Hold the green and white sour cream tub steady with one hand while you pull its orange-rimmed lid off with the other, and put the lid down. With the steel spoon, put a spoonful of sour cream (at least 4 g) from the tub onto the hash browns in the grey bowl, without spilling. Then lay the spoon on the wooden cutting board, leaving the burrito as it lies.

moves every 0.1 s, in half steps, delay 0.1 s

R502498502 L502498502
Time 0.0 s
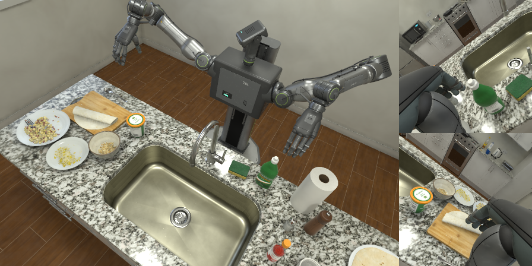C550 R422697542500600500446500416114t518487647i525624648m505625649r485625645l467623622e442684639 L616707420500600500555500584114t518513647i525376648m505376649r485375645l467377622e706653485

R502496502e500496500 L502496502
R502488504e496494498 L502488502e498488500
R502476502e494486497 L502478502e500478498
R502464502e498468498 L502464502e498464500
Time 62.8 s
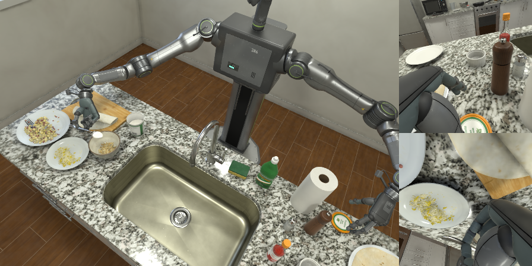C550 R370739447486503401535594498000t521547627i523560629m508553575r488551567l474550561e432721556 L680748355463592515539500592114t518512647i528378649m508376649r488452578l475454571e722693454

R504472483512484541500t508522488
R506470483512482543500
R506472483510482543500
R509472485510482543500
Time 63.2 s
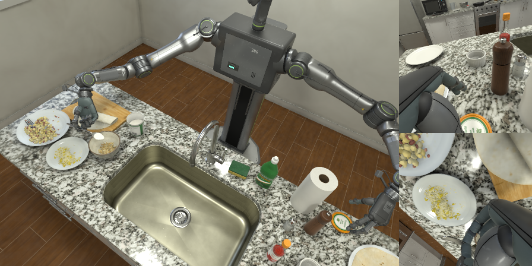C550 R371735444495508400511599507000t521547627i523560629m508553575r488551567l474550561e432720553 L680748355463592515539500592114t518512647i528378649m508376649r488452578l475454571e722693454

R511474485510484543500
R517474486506484544500
R525478488504484544500
R531480489502484544500
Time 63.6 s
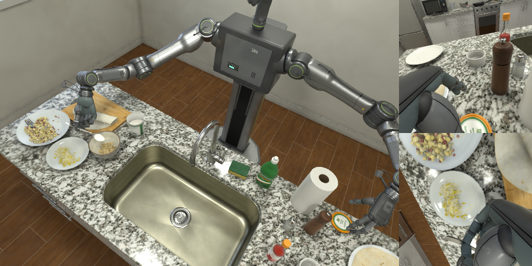C550 R373731441503514401484598513000t521547627i523560629m508553575r488551567l474549561e433720551 L680748355463592515539500592114t518512647i528378649m508376649r488452578l475454571e722693454

R535482489500482544500
R535482489500482544500
R535482489500482544500
R535482489500482544500
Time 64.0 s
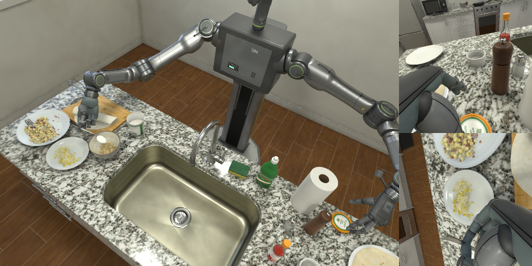C550 R379728438509517402458590512000t521547627i523560629m508553575r488551567l474549561e436725552 L680748355463592515539500592114t518512647i528378649m508376649r488452578l475454571e722692454

R537482488500482544500
R539484492498482544500
R542486498496484545500
R544492502492484543500
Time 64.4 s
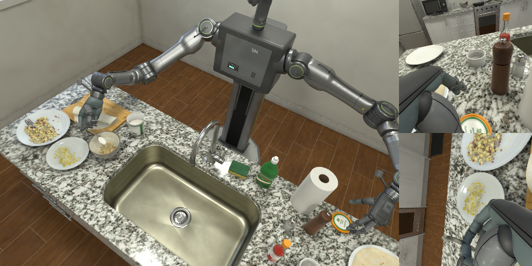C550 R386726436514521403434575506000t521547627i523560629m508553575r488551567l474549561e439730552 L680748355463592515539500592114t518512647i528378649m508376649r488452578l475454571e722692454

R547494505490482543500
R547496509490482543500
R547496509490482543500t508522489i506477480
R547496509490482541500
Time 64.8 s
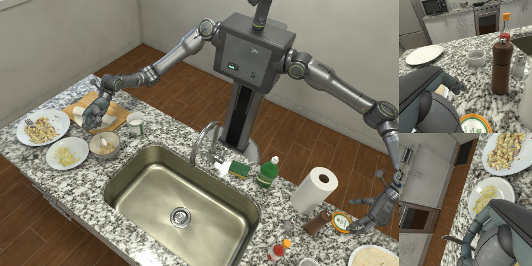C550 R394725436519521404417556496000t521547627i523560629m508553575r488551567l474550561e443738556 L680748355463592515539500592114t518512647i528378649m508376649r488452578l475454571e722692454

R543496508492484539500
R535498509493488531500
R527498505494490523500
R515498505495494513500
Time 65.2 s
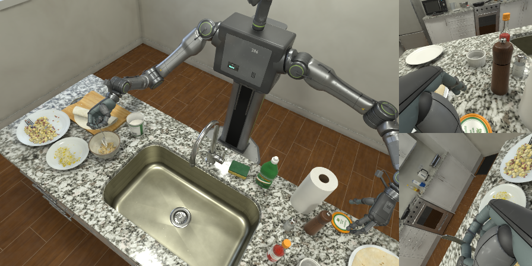C550 R401724437523522405407535486000t521547627i523560629m508553575r488551567l474549561e447745561 L680748355463592515539500592114t518512647i528378649m508376649r488452578l475454571e722693454

R506498503
hold
hold
hold
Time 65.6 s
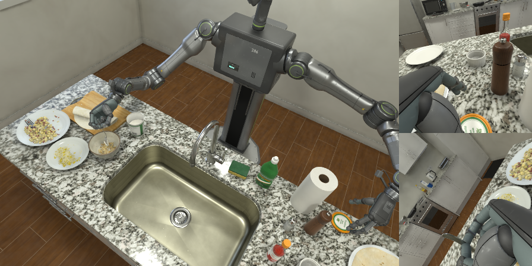C550 R403724437524522405406529483000t521547627i523560629m508553575r488551567l474549561e448747562 L680748355463592515539500592114t518512647i528378649m508376649r488452578l475454571e722693454

hold
hold
hold
hold
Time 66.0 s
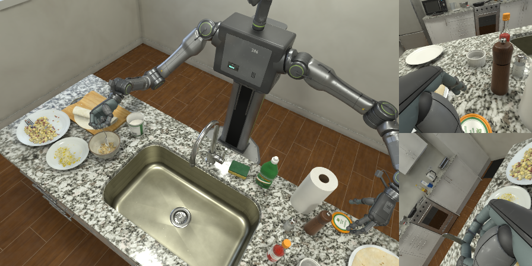C550 R403724437524521405406529483000t521547627i523560629m508553575r488551567l474549561e448747562 L680748355463592515539500592114t518512647i528378649m508376649r488452578l475454571e722693454

hold
hold
hold
hold
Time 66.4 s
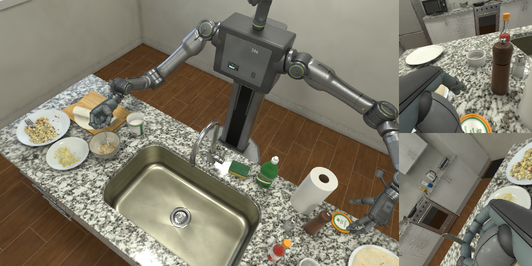C550 R403724437524521405406529483000t521547627i523560629m508553575r488551567l474549561e448747562 L680748355463592515539500592114t518512647i528378649m508376649r488452578l475454571e722693454

hold
hold
hold
hold
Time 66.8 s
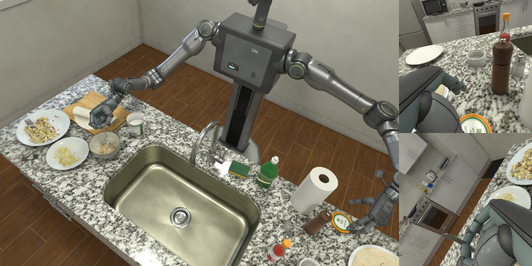C550 R403724437524521405406529483000t521547627i523560629m508553575r488551567l474549561e448747562 L680748355463592515539500592114t518512647i528378649m508376649r488452578l475454571e722693454

hold
hold
hold
hold
